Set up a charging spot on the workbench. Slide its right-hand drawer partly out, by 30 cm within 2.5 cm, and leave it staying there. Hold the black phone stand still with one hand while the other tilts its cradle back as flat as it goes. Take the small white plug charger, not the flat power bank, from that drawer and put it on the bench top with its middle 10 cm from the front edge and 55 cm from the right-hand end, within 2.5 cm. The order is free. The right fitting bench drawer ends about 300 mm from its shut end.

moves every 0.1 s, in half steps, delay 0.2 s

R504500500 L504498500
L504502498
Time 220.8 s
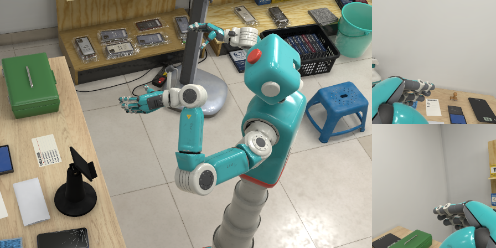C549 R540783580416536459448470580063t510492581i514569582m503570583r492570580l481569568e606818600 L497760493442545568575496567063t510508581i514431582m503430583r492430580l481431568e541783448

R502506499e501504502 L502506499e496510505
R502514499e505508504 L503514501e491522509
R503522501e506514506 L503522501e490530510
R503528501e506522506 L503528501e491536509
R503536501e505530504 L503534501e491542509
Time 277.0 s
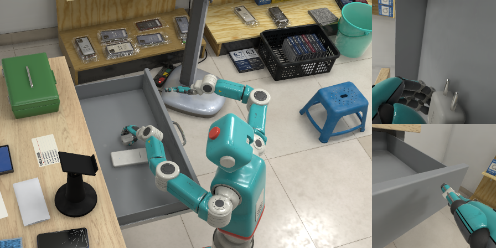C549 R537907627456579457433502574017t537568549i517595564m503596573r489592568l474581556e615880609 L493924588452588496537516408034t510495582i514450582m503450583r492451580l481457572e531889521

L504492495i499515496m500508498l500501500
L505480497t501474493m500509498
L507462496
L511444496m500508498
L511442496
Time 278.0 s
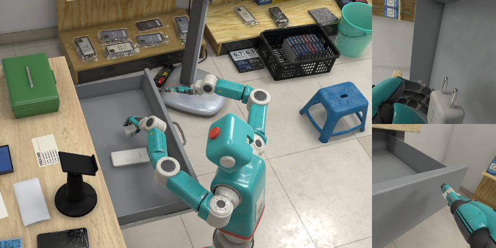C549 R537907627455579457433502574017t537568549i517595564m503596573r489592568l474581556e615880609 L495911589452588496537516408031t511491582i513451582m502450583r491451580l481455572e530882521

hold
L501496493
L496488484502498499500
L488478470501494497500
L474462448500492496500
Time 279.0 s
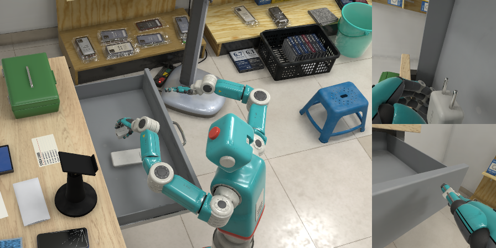C549 R536907626456579457433502574017t537568549i517595564m503596573r489592568l474581556e615880609 L487900575455589493544515412031t510491582i513451582m503450583r491450580l481455572e524876509

L458436414511484517500
L455446413509482513500
L447458411504482507500
L440472410497480499500e502488470
L434482408493478492500e505488484
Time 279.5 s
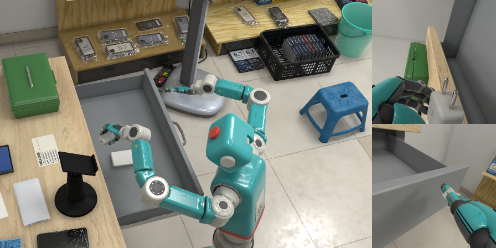C549 R537907626456579457433502574017t537568549i517595564m503596573r489592568l474581556e615879609 L475883553447585493554527420031t510491582i513451582m503450583r491450580l481455572e520871491

L434486408494478489500e501488502
L437490414494480489500
L443498424493482492500
L457514446494486494500
L471526468495492496500
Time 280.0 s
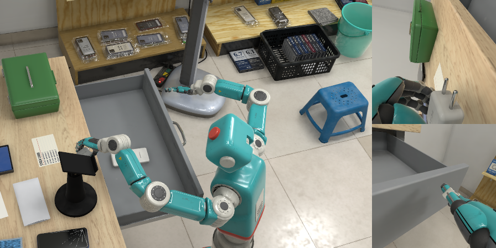C549 R537907626456579457433502574017t537568549i517595564m503596573r489592568l474581556e615880609 L457878530455587480569520431031t510491582i513451582m503450583r491450580l481455572e520868487

L484530484499496498500
L494528494
L501520497
L504514498
hold
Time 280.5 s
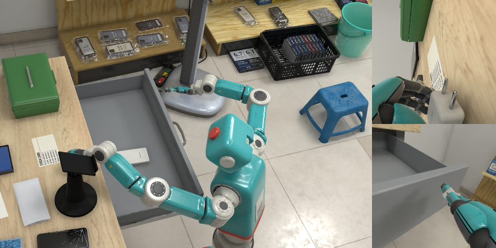C549 R537907626456579457433503574017t537568549i517595564m503596573r489592568l474581556e615880609 L449884522460588475575516435031t510491582i513451582m503450583r491450580l481455572e520870491

hold
hold
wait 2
L508502498
hold
hold
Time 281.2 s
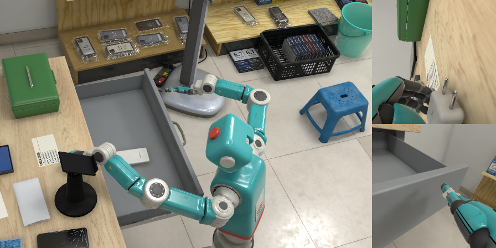C549 R537907626456579457433502574017t537568549i517595564m503596573r489592568l474581556e615880609 L449886522460588475575516435031t509491582i513451582m503450583r491450580l481455572e520871491

Lt503474493r501504499
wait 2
R494498494 Lt501486498i500508499m500504500r500502500
R485498490 Lt499500500i500501500m500501500r499500500
R474498487 Lt500502500i500498500m500498500r500498500l500498500
R466498484 Lt500504500i500496500m500496500r500496500l500495500
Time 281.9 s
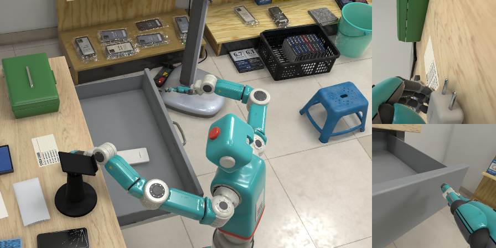C549 R536907626455579457433502574017t537568549i517595564m503596573r489592568l474581556e615880609 L449886522460588475575516435032t509492582i513451582m503449583r492449580l481455572e520871490

R464498483 Lt500509499i500489500m500489499r500490500l500488500
R465498482 Lt501509500i500489500m500490500r500490500l499484498
R465498482 Lt501505500i500493500l500488498
R459500479 Lt501500500m500498500
R454500477e450480495 Ll501498499
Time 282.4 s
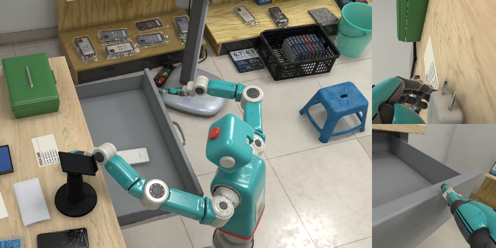C549 R528907623455579458434502575017t537568549i512595563m503596573r489592568l474581556e608877609 L449886522460588475575516435050t509500582i514441583m503440583r491440580l481443572e520871490

R455498479i506499501 L501500497
R457498480 L504490498
R462498480 L509478500
R470498482 L516462505l500501501
R478498485 L526452511
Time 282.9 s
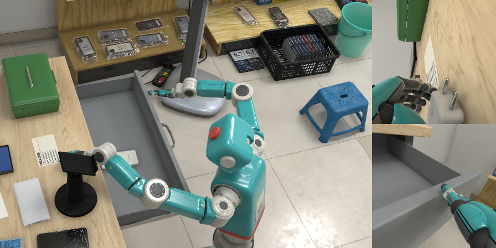C549 R517907619455579458434502575017t537568549i512595563m503596573r489592568l474581556e597873608 L449885522460588475575516436052t510501582i514438583m503438583r491438580l481437570e520871491

R484498488 L546446525l501500500
R490498490 L563448541
R502496495 L574452548l500499500
R512492498 L575458550
R531482506 L560468540
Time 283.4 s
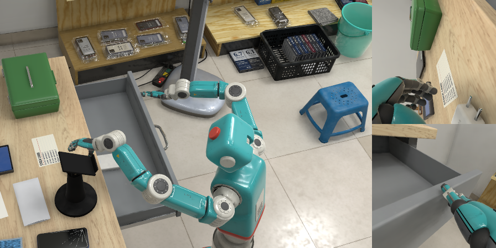C549 R511908617455579458434503575017t537569549i512595563m503596573r489592568l474581556e591872607 L458873529460588475575516435052t510500582i514438583m503438583r491438580l482438571e521865492

R548476513 L541480525
R560472518 L522490511
R562472518
R551476513
R533484507
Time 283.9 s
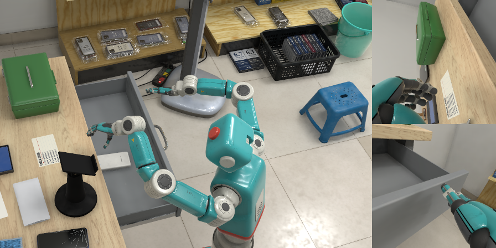C549 R519903620455579458433502574017t537569549i518594564m503596573r489592568l474581556e600873609 L470866538460588475575516435052t510500582i514438583m503438583r491438580l482437571e523860494

R516492500
hold
R503498496
hold
hold
hold
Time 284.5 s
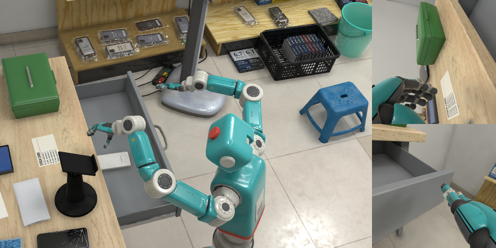C549 R527900623456579457433502574017t537569549i518594564m503596573r489592568l474581556e607874609 L470866538460588475575516435052t510500582i514438583m503438583r491438580l482437571e523860494

R501498497
R499496498
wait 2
L501498497
hold
L503500496
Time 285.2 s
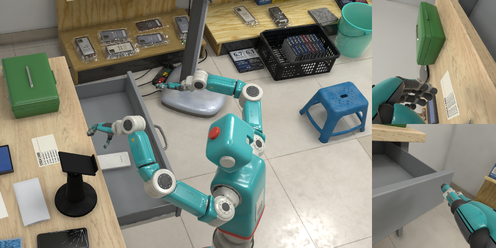C549 R527900623456579457433503574017t537569549i518594564m503596573r489592568l474581556e607874609 L470866538460588475575516435052t510500582i514438583m503438583r491438580l482437571e523860494

hold
R502498495
hold
hold
hold
hold
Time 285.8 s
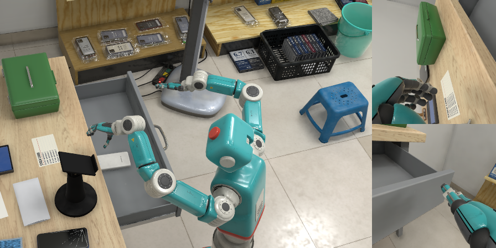C549 R527900623456579457433502574017t537569549i518594564m503596573r489592568l474581556e607874609 L470866538460588475575516435052t510500582i514438583m503438583r491438580l482437571e524860494

hold
hold
hold
hold
hold
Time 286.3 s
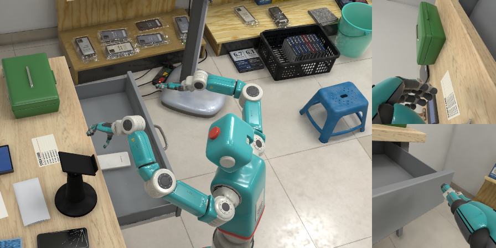C549 R527900623456579457433502574017t537569549i518594564m503596573r489592568l474581556e607874609 L470866538460588475575516435052t510500582i514438583m503438583r491438580l482437571e524860494

hold
hold
hold
hold
hold
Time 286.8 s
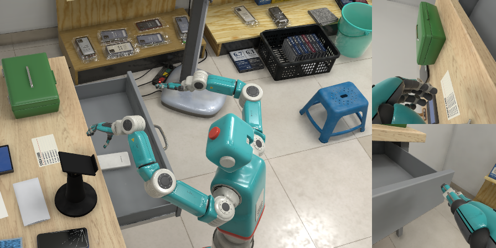C549 R527900623456579457433502574017t537569549i518594564m503596573r489592568l474581556e607874609 L470866538460588475575516435052t510500582i514438583m503438583r491438580l482437571e524860494

done
